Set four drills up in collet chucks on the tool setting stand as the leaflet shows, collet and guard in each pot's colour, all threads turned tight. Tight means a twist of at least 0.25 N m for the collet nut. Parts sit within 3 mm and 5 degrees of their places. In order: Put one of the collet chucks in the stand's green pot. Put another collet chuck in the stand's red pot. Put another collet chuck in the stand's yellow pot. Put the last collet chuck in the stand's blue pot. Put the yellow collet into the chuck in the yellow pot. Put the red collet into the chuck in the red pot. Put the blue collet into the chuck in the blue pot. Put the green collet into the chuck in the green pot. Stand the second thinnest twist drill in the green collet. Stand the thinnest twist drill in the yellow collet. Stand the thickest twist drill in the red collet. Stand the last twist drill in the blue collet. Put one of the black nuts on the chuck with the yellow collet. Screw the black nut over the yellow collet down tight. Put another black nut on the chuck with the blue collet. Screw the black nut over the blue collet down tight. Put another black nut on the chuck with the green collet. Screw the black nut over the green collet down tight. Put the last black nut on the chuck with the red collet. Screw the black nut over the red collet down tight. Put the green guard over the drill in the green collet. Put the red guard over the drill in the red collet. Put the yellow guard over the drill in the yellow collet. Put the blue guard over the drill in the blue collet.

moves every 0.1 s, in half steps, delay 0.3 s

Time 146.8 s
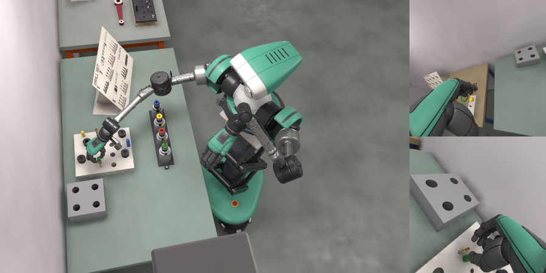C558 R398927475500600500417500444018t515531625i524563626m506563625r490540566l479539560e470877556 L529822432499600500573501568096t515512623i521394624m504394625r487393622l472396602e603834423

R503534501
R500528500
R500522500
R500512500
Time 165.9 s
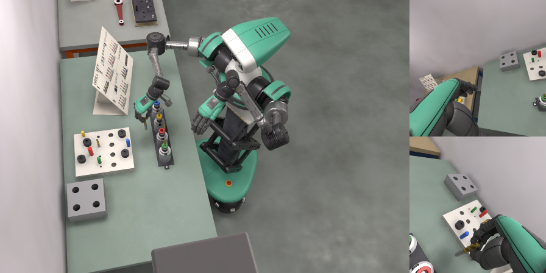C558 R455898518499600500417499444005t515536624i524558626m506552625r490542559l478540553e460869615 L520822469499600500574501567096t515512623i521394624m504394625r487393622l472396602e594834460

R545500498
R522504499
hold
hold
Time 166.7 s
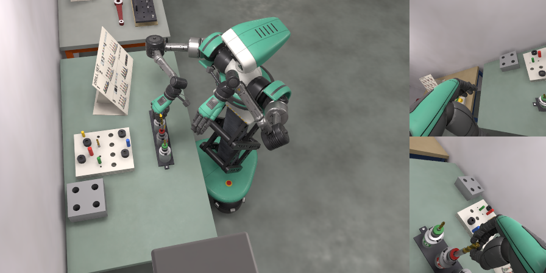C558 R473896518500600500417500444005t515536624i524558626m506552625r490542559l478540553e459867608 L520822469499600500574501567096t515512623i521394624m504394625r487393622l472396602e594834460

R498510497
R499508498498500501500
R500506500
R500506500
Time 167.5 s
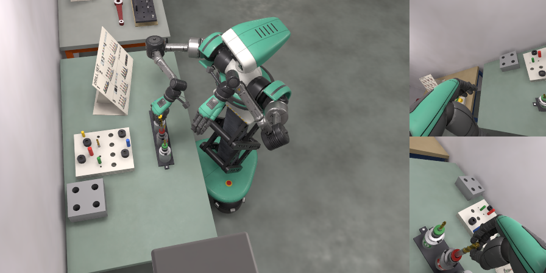C558 R473899517500600500417500444005t515536624i524558626m506552625r490542559l478540553e460868609 L520822469499600500574501567096t515512623i521394624m504394625r487393622l472396602e594834460

hold
R503504501
R504512503
R502518503
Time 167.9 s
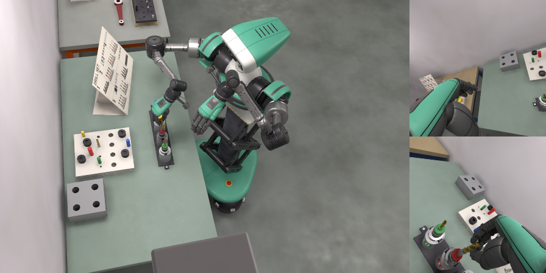C558 R473900517500600500417500444005t515536624i524558626m506552625r490542559l478540553e460869609 L520822469499600500574501567096t515512623i521394624m504394625r487393622l472396602e594834460

R501522502
R501526502
R501524502
R500518500
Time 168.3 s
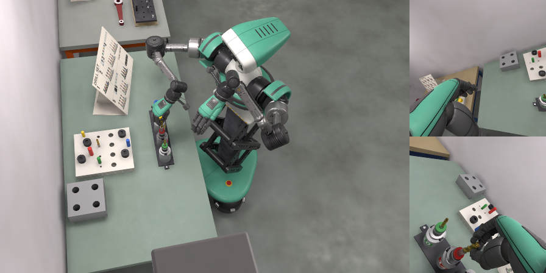C558 R473903518499600500417499444005t515536624i524558626m506552625r490542559l478540553e460870609 L520822469499600500574501567096t515512623i521394624m504394625r487393622l472396602e594834460

R502514499
R500508500
hold
hold
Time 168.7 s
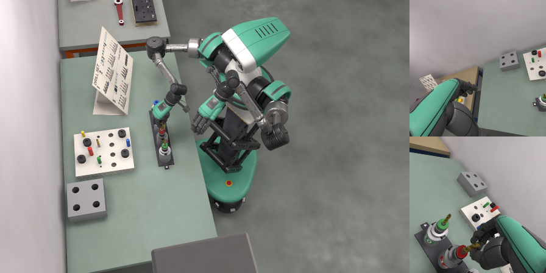C558 R473908518500600500417500444005t515536624i524558626m506552625r490542559l478540553e460871610 L520822469499600500574501567096t515512623i521394624m504394625r487393622l472396602e594834460

Rt502507498i499493498m500501500r500500499l501501499
Rt502505499i499495499m500501500
Rt501502500i500498500m500499500l500499500
Rt500499500i500501500m500500501r500500501l500499501
Rt500499500i500502500m500501500
Rt500498500m500503500
Rt500497500i499503500m500503500
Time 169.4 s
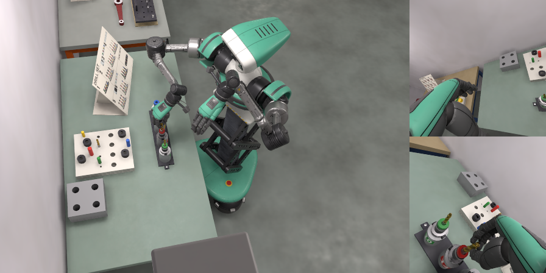C558 R473908518500600500417499444006t515535625i525559626m506552625r490542558l478540553e460872610 L520822469499600500574501567096t515512623i521394624m504394625r487393622l472396602e594834460

Rt500495500i499505500m500508500r500500501l500500501
Rt500494500i500505499m500511500r500500502l500499502
Rt500496500r500500503l501498503
Rr500500503l501498503
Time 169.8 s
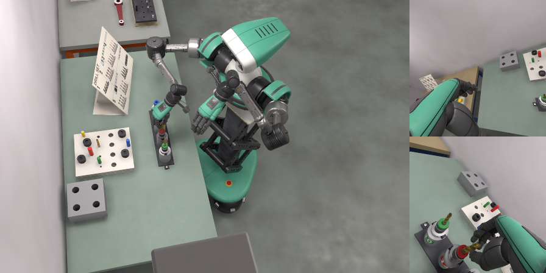C558 R473909518500600500417500444011t515533625i524562626m506555625r490542559l478540554e460872610 L520822469499600500574501567096t515512623i521394624m504394625r487393622l472396602e594834460

Ri500501500
Rr500500502l500500502
R502496499r500500502
R503476501
R498456501t500501500r500498502l500501501
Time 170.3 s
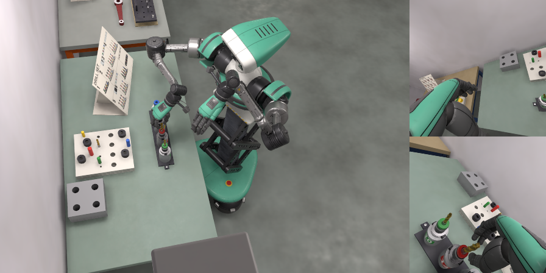C558 R473909518500600500417500444023t515528625i524566625m506565625r490542563l479538557e460872610 L520822469499600500574501567096t515512623i521394624m504394625r487393622l472396602e594834460

R488446500i500499500m500499500r500499501
R475450496500502500500r500499501
R444472490
R414496486500502500500
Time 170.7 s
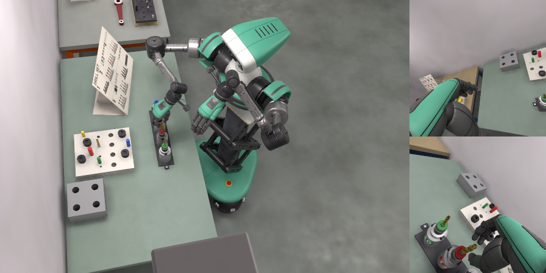C558 R473904518500600500417500444023t515528625i524566625m506565625r490541565l479538559e460870610 L520822469499600500574501567096t515512623i521394624m504394625r487393622l472396602e594834460

R400516485500504500500
R397528484500504500500
R398534486
R398536486498504501500
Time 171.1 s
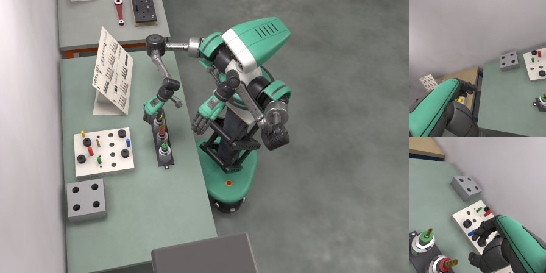C558 R462897516500600500416500445022t515529625i524565625m506565625r490540566l478539559e460868611 L520822469499600500574501567096t515512623i521394624m504394625r487393622l472396602e594834460

R398538486
R400542485499504503500
R400542485
R402542484498502501500
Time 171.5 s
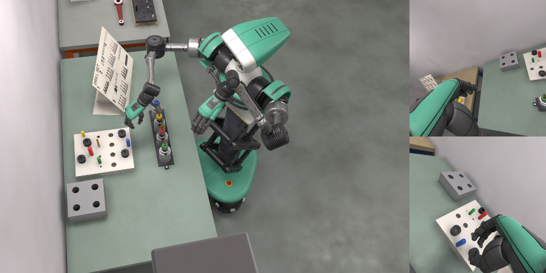C558 R439904512501600500415501447022t515529625i524565625m506565625r490540566l478539559e460870610 L520822469499600500574501567096t515512623i521394624m504394625r487393622l472396602e594834460

R402542484498504501500
R402540484
R407538486499502503500
R418534489499504503500
